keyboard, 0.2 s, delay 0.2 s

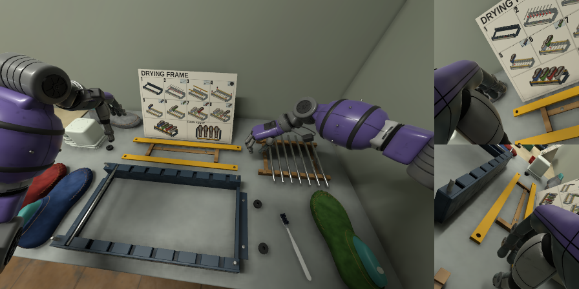R 154 476 392, -10 100 1, -99 -10 9, 20, tips 15 30 125, 23 65 125, 6 65 125, -10 40 67. L -310 323 368, 0 100 0, 13 0 -99, 96, tips 15 12 123, 21 -106 124, 4 -106 125, -12 -107 122. Base. Head -7 49. Camera 552, 0 75 66, 100 0 0

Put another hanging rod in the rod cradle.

R> d21 f3 w5 e1 l2 x1
